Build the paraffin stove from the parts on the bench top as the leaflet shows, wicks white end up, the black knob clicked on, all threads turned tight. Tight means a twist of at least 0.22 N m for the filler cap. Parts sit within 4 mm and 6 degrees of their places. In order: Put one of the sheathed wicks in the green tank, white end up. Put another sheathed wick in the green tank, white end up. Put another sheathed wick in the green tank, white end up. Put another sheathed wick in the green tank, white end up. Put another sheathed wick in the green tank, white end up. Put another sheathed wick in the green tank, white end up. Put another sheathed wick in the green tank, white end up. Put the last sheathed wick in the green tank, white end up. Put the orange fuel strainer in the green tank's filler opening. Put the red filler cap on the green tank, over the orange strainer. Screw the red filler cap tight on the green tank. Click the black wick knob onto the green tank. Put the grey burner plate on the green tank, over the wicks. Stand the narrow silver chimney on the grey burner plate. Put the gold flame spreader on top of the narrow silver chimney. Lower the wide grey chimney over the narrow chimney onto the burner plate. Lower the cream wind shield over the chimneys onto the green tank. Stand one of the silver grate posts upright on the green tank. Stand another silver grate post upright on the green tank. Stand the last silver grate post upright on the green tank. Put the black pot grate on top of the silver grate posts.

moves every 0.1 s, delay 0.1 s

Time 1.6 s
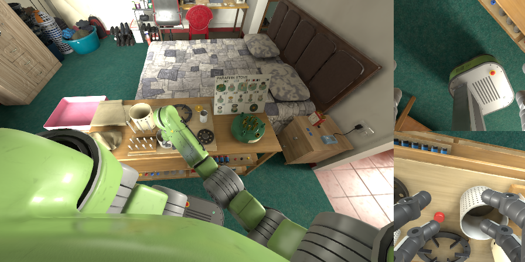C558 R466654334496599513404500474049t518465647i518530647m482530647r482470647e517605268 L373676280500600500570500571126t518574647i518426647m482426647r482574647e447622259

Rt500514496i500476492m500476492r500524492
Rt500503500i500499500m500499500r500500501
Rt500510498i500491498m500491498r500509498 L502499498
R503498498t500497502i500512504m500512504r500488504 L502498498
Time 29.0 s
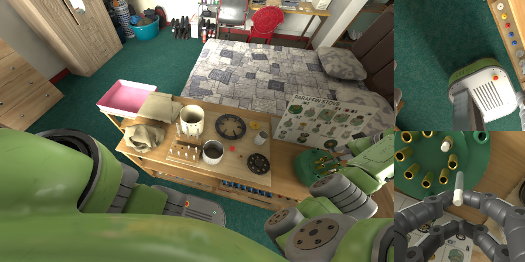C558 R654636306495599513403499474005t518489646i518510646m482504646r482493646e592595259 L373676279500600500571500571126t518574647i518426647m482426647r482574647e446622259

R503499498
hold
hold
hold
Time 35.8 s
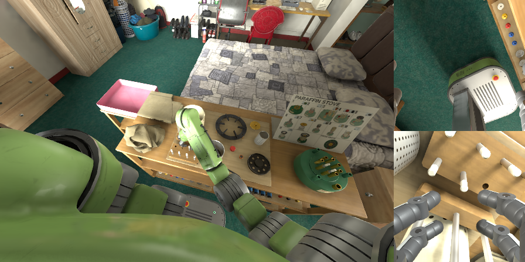C558 R487659336498599513403501474038t518473646i518527646m482527646r482473646e527621266 L373677279500600500571500571126t518574647i518426647m482426647r482574647e447623258

L501499499
R501500499
hold
R501504499t500504500i500495500m500495500r500505500
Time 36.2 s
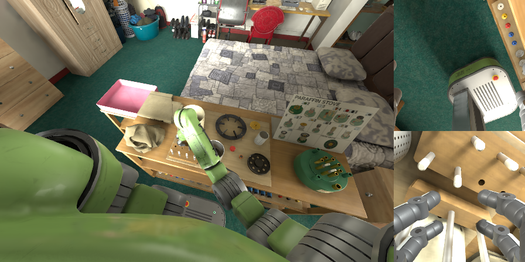C558 R484661338497599514403500474038t518473646i518527646m482527646r482473646e526621267 L373677279500600500571500571126t518574647i518426647m482426647r482574647e447623259

R502514498
R502520497t500504500
R502520498t500504500i500495500m500495500r500505500
R501515499t500504500i500496500m500495500r500504500
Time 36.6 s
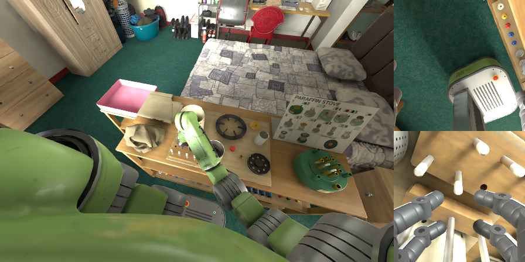C558 R484665337497599513403500474030t518477646i518523646m482523646r482477646e526623266 L373677279500600500571500571126t518574647i518426647m482426647r482574647e447623259

R501507499t500504500i500496500m500495500r500504500
Rt500504500i500496500m500495500r500505500
Rt500504500i500496500m500495500
Rt500504500i500496500m500495500r500505500
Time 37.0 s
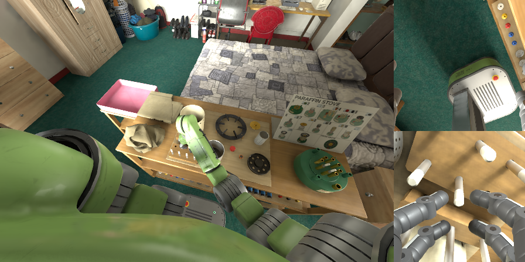C558 R485670337497599513403500474020t518482646i518518646m482517646r482482646e527625265 L373677279500600500571500571126t518574647i518426647m482426647r482574647e447623259

Rt500504500i500496500m500495500r500505500
Rt500504500i500496500m500495500r500505500
Rt500504500i500496500m500495500r500505500
Rt500504500i500495500m500495500r500505500
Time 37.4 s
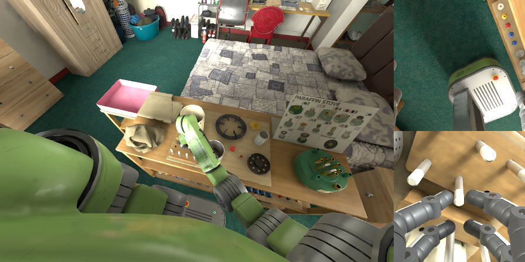C558 R485670337497599514403500474010t518487646i518514646m482511647r482488646e527625265 L373677279500600500571500571126t518574647i518426647m482426647r482574647e447623259

Rt500499500i500499500m500495500r500505500
Ri500501500m500496500r500505500
Rt500504499i500494498m500496498r500504498
Rt500509497i500488495m500490495r500510495
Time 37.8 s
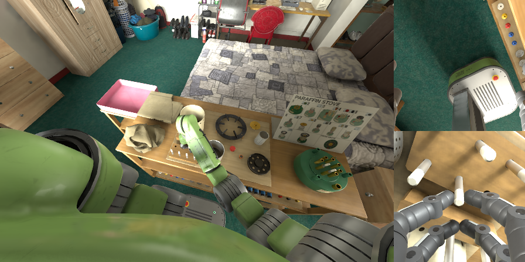C558 R485670337497599514403500474009t518487646i518513647m482507647r482493647e527625265 L373677279500600500571500571126t518574647i518426647m482426647r482574647e447623259

Rt500513495i500482492m500484491r500515491
Rm500485492
hold
Rt500508497i500488495m500490495r500509496
Rt500505498i500492497m500494498r500505498
hold
hold
Rm500494497
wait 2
R502488498
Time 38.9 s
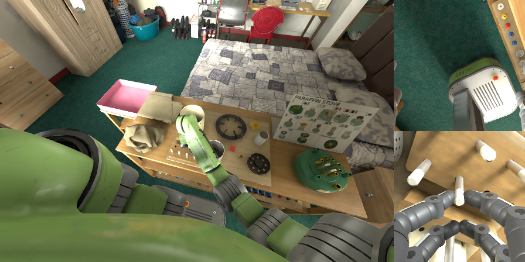C558 R485670337497599514403500474006t518490646i518511646m482506646r482494646e527625265 L373677279500600500571500571126t518574647i518426647m482426647r482574647e447623259

R502475498
R501462499i500491497m500493497r500507497
R501455499t500507497i500489496m500491496r500508496
R502451499t500508496i500488495m500490495r500510495
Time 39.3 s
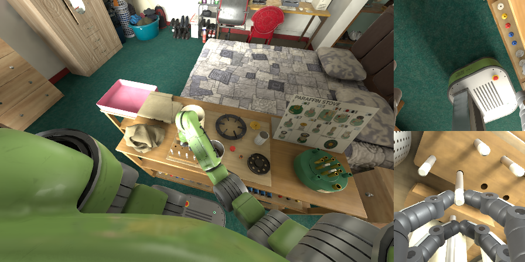C558 R485661337496599514403500474006t518490646i518511647m482506646r482494646e526622266 L373677279500600500571500571126t518574647i518426647m482426647r482574647e447623259

R507452499499501500500t500510496i500486494m500488494r500512495
R520458499499504500500t500510495i500484493m500487493r500513494
R535466499500508500500t500511495i500483492m500485493r500515493
R551480500500512500500
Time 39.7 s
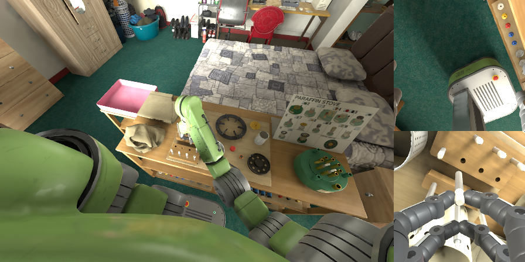C558 R489641337496599514403500476005t518490646i518511647m482505646r482494646e527613268 L373677279500600500571500571126t518574647i518426647m482426647r482574647e447623259

R563493500499514499500
R568501499499515499500r500514493
R568503499499515499500
R568504500499515499500
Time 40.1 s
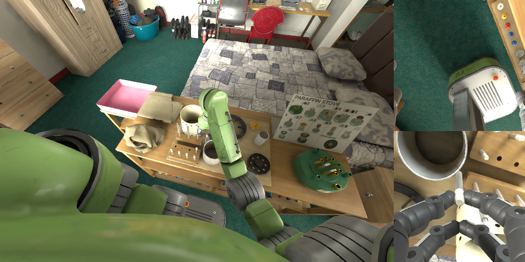C558 R513636337499599515400499495005t518490646i518511646m482505646r482494645e536611265 L373677279500600500571500571126t518574647i518426647m482426647r482574647e447622259

R568503500500515499500
R568503499500516499500
R568503497500516499500
R569502495500515499500
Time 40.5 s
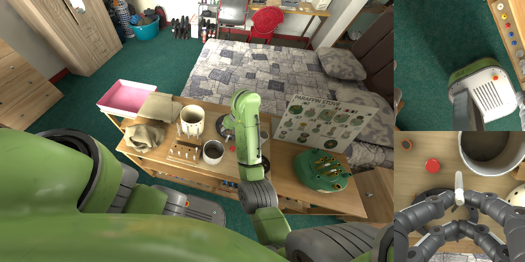C558 R541638338502599514401499517005t518490646i518511646m482505646r482494645e546613261 L373677279500600500571500571126t518574647i518426647m482426647r482574647e447623259

R568500493499515499500
R568499490499516499500
R567498488500516499500
R566496485500516499500
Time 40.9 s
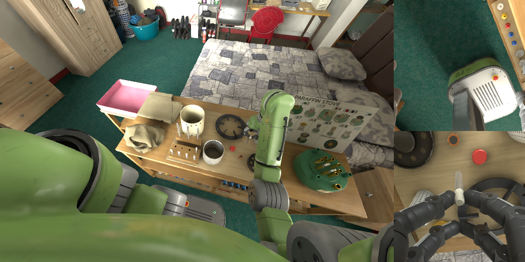C558 R570638335505599513408499539005t518490646i518511646m482505646r482494645e554613261 L373677279500600500571500571126t518574647i518426647m482426647r482574647e447623259

R566495483500516499500
R565493481500516499500
R564493478500516499500
R563491476500516499500
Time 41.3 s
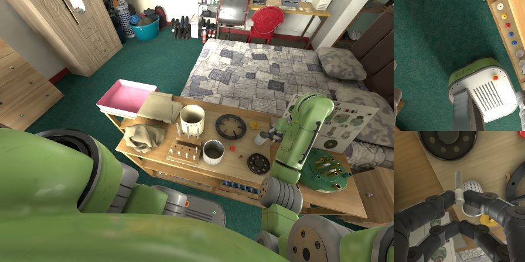C558 R594637330507599512418499557005t518490646i518511646m482505646r482494645e563611261 L373677279500600500571500571126t518574647i518426647m482426647r482574647e447623259

R562490474500515499500
R561488471500515499500
R559487469500516499500
R558486469500516499500
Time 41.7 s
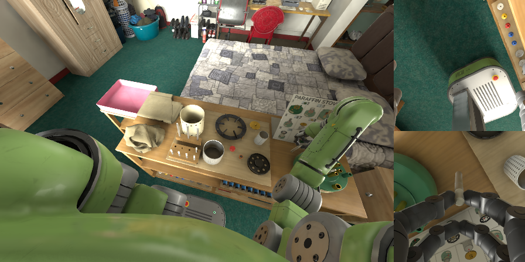C558 R624632318510599510435499576005t518490646i518511646m482505646r482494645e574607261 L373676279500600500571500571126t518574647i518426647m482426647r482574647e446623259

R558486468499516499500
R558486468499515499500
R557487468500515499500
R556490469500516499500
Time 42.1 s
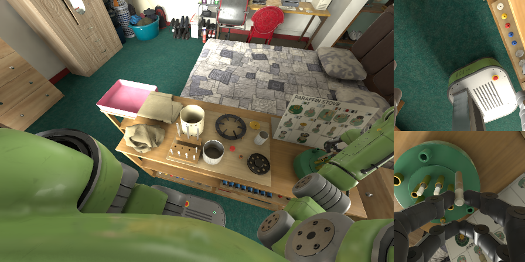C558 R646627307511599507451500587005t518490646i518511646m482505646r482494645e587601261 L373676279500600500571500571126t518574647i518426647m482426647r482574647e446623259

R552497471500516499500
R538512478500511499500
R523526486500505499500
R510528494
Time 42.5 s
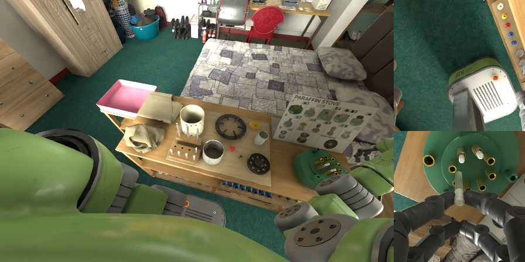C558 R670627294512599504473500596005t518490646i518511646m482505646r482494645e601599260 L373676279500600500571500571126t518574647i518426647m482426647r482574647e446623259

R502521498
R498511500t500509496i500486494m500488494r500512494
Rt500506498i500491497m500493497r500507497e490486495
R499499499501500499500t500505498i500492497m500494498r500505498
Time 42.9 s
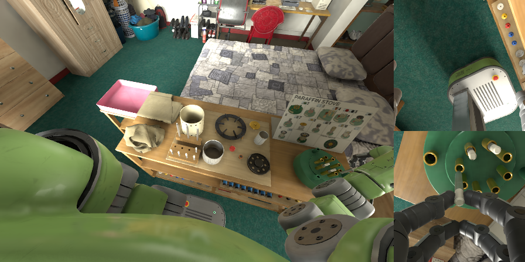C558 R673636292513599503474500597005t518490646i518511646m482505646r482494645e602605258 L373676279500600500571500571126t518574647i518426647m482426647r482574647e446623259

R499499499
Rm500494497
hold
Re494480498
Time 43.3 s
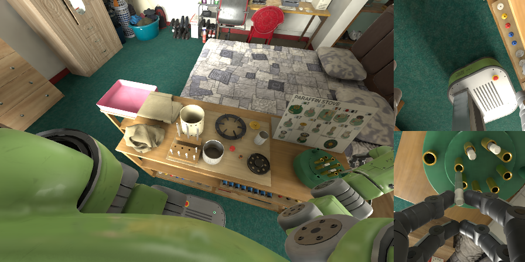C558 R673636292513599504474500597006t518490646i518511647m482506646r482494646e601605258 L373676279500600500571500571126t518574647i518426647m482426647r482574647e446623259

R498499500
hold
R498499499
hold
Re494480498
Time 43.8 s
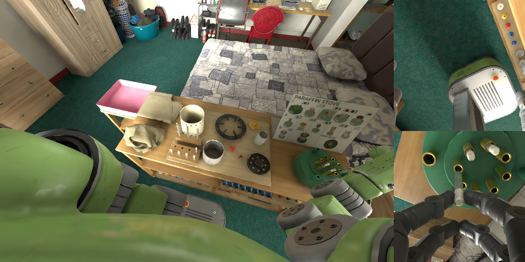C558 R672636292513599504474500597006t518490646i518511647m482506646r482494646e601605258 L373676279500600500571500571126t518574647i518426647m482426647r482574647e446623259

Re494479498
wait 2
R499504499
R499510499
R499512499
R499511499
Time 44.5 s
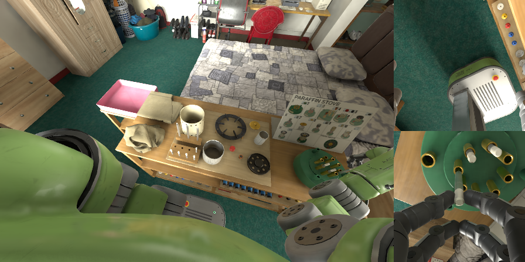C558 R672639292513599504474500597006t518490646i518511647m482506646r482494646e601607258 L373676279500600500571500571126t518574647i518426647m482426647r482574647e446623259

R499509499500500500500
R499508499
hold
R499501499
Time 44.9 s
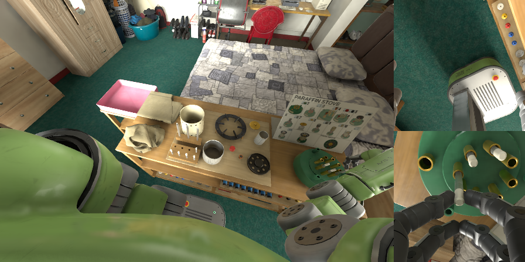C558 R672643292513599504474500597006t518490646i518511647m482506646r482494646e600609258 L373676279500600500571500571126t518574647i518426647m482426647r482574647e446623259

hold
hold
R499505500
R499511500
R499514499
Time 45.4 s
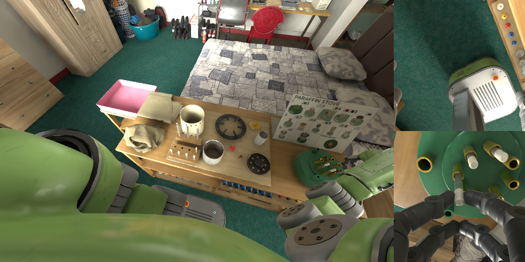C558 R672645293513599504474500597006t518490646i518511647m482506646r482494646e600610258 L373676279500600500571500571126t518574647i518426647m482426647r482574647e446623259

R499514499
R499513499
R499510499
R499506499
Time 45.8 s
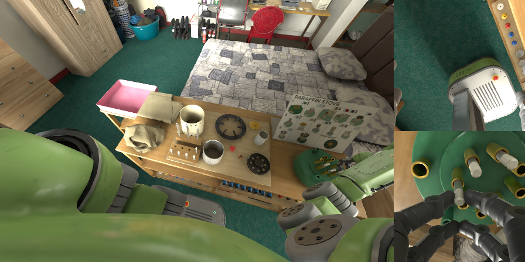C558 R672651293513599504474500597006t518490646i518511647m482506646r482494646e599613257 L373676279500600500571500571126t518574647i518426647m482426647r482574647e446623259

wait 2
R499499499t500505498i500493498m500495498r500505498
R500498499t500502499i500498499m500498499r500502499
Rt500499500i500501500m500501500r500499500
Ri500501500m500501500r500499500
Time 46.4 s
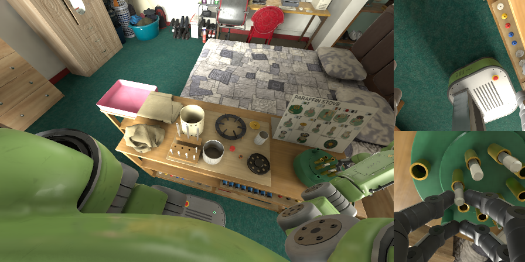C558 R672652292513599504474500597006t518489646i518512647m482506646r482493646e599613257 L373676280500600500571500571126t518574647i518426647m482426647r482574647e446623259

Rt500498500i500502500m500502500r500498500
Rt500498500i500502500m500502500r500497500
Rt500494500i500505500m500507500r500492500
Rt500494500i500506499m500510500r500491500
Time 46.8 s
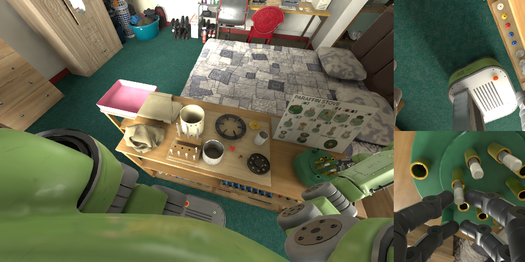C558 R672652292513599504474500597011t518487647i518514647m482508646r482491646e599613257 L373676279500600500571500571126t518574647i518426647m482426647r482574647e446623259

Rr500492501
Rm500506501
Ri500501500
R498492499t500495500i500505500m500507500r500494500
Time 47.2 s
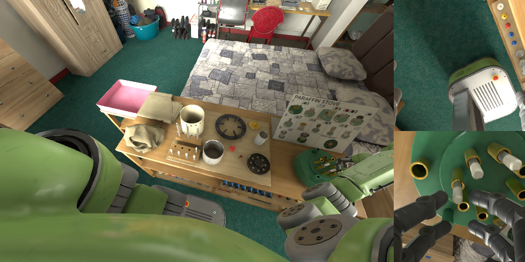C558 R672652292513599504474500597021t518481647i518519646m482517646r482483646e599613257 L373676279500600500571500571126t518574647i518426647m482426647r482574647e446623259

R498480500t500492500i500508501m500509500r500491500
R490472504500497500500
R478469510500493500500i500504500
R463477518500487500500
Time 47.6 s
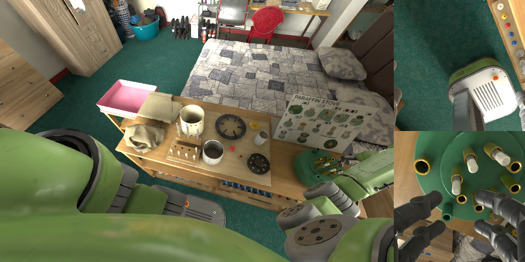C558 R672647293513599504474500596033t518475647i518524647m482524647r482476647e599611258 L373676279500600500571500571126t518574647i518426647m482426647r482574647e446623259

R450491526501481500500
R442501531501478500500
R440505532500477501500
R440505531500477501500
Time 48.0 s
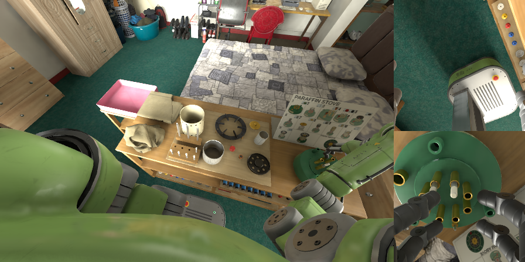C558 R652640304513599509450499587037t518473647i518527646m482527647r482473647e588613259 L373676279500600500571500571126t518574647i518426647m482426647r482574647e446623259

R440506530501478501500
R440506529501478501500
R439506528501477501500
R439505526501477501500
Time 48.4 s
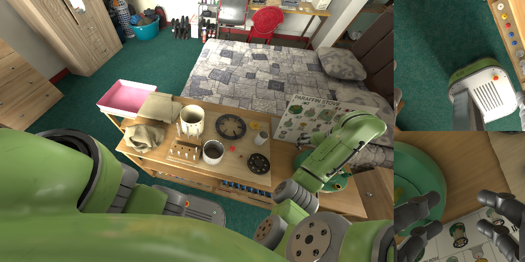C558 R630642315510599512428499569037t518473647i518527646m482527647r482473647e574617260 L373676279500600500571500571126t518574647i518426647m482426647r482574647e446623259

R437505523501478501500
R436505520501478500500
R435506517501477500500
R435506514501478501500
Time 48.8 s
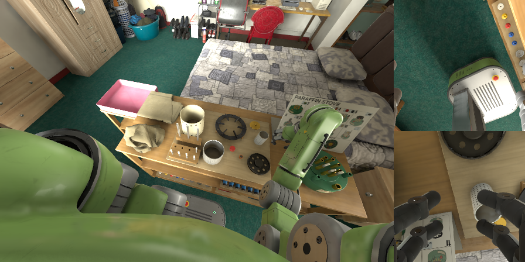C558 R600644328505599516408499538037t518473647i518527646m482527647r482473647e564620259 L373676279500600500571500571126t518574647i518426647m482426647r482574647e446623259

R435505512501478501500
R435505510501478501500
R434505507501478501500
R434505504501479501500
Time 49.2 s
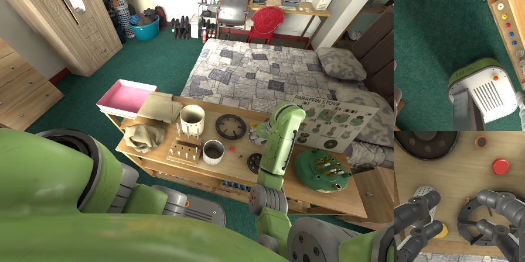C558 R576646333501598518401499510037t518473647i518527646m482527647r482473647e555622257 L373677279500600500571500571126t518574647i518426647m482426647r482574647e447623259

R434505501501479501500
R434505500501479501500
R433505499501480501500
R434505498501480501500
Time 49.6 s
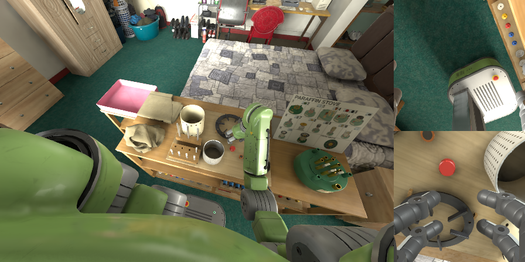C558 R544649335495598518403499476037t518473647i518527646m482527647r482473647e548624256 L373677279500600500571500571126t518574647i518426647m482426647r482574647e447623259

R434505497501479501500
R433504497501479501500
R434504497501480501500
R440508498501482501500
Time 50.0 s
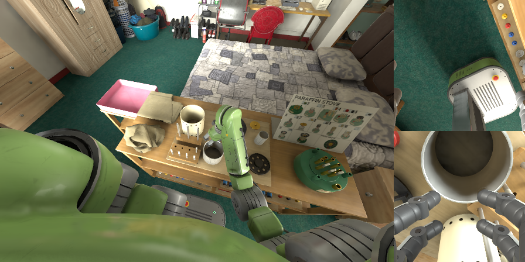C558 R516651334490598516415500448037t518473647i518527646m482527647r482473647e540625258 L373677279500600500571500571126t518574647i518426647m482426647r482574647e447623259

R450514498501484501500
R467518498501489501500
R484518499501495501500
R496513499
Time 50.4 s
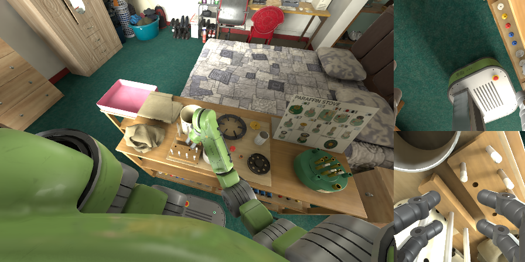C558 R495657334487598514428500430037t518473647i518527646m482527647r482473647e534626261 L373677279500600500571500571126t518574647i518426647m482426647r482574647e447623259

R500506499
hold
hold
hold
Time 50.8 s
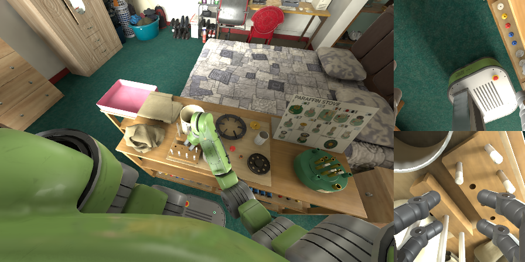C558 R493660334486598515429500429037t518473647i518527646m482527647r482473647e534628260 L373677279500600500571500571126t518574647i518426647m482426647r482574647e447623259

hold
hold
R503500498
hold
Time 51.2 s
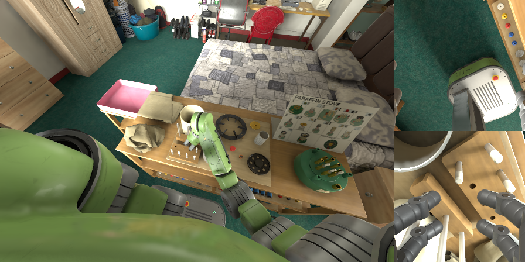C558 R493660334486598515429500430037t518473647i518527646m482527647r482473647e534628260 L373677279500600500571500571126t518574647i518426647m482426647r482574647e447623259

hold
hold
R501509498t500503500i500497500m500496500r500504500
R501519497t500505500i500495500m500495500r500506500
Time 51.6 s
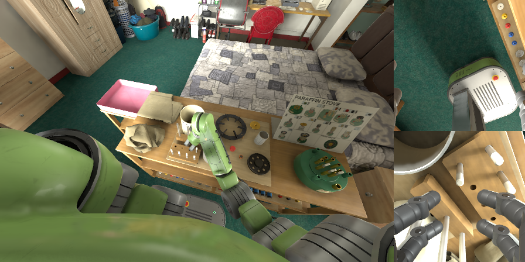C558 R494660334486598515429500430037t518473647i518527646m482527647r482473647e534628260 L373677279500600500571500571126t518574647i518426647m482426647r482574647e447623259

R501522497t500505500m500495500
R501518498t500505500i500495500m500494500r500506500
R501511498t500505500i500495500m500495500r500506500
Rt500505500i500495500m500494500r500506500
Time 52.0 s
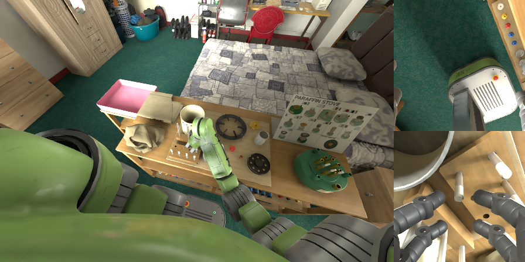C558 R494669333486598515429500430027t518479647i518522646m482521647r482479647e535630258 L373677279500600500571500571126t518574647i518426647m482426647r482574647e447623259

Rt500505500i500495500m500494500r500506500
Rt500505500i500495500m500494500r500506500
Rt500505500i500495500m500494500r500506500
Rt500505500i500495500m500494500r500506500
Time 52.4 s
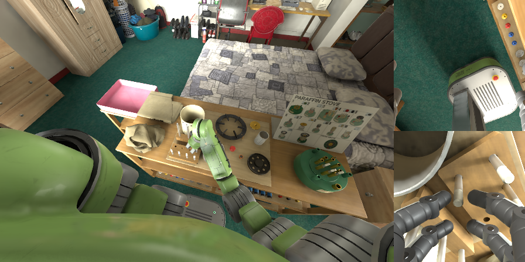C558 R494670333486598515429500430016t518484647i518517646m482515647r482485647e535631257 L373677279500600500571500571126t518574647i518426647m482426647r482574647e447623259

Rt500505500i500495500m500494500r500506500
Rt500505500i500495500m500494500r500506500
Rt500501499i500498499m500498499r500502499
Rt500505497i500492496m500494496r500507496
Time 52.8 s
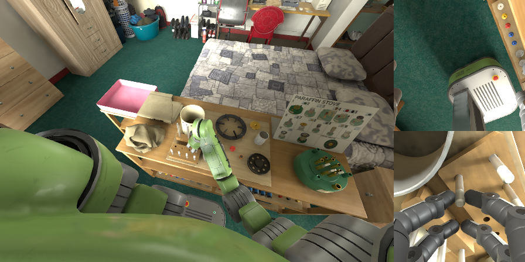C558 R494670333486598515429500430007t518490647i518513647m482508647r482493647e535631257 L373677279500600500571500571126t518574647i518426647m482426647r482574647e447623259

Rt500509495i500486493m500488493r500512493
Rt500512494i500483492m500485492r500515492
hold
Rt500511495
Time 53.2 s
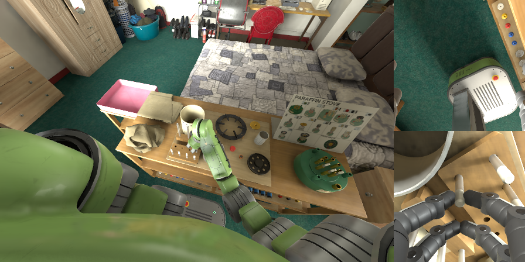C558 R494670333486598515429500430005t518490646i518511646m482506645r482495645e535631257 L373677279500600500571500571126t518574647i518426647m482426647r482574647e447623259

R500497499
R500486499
R501474499
R501461499
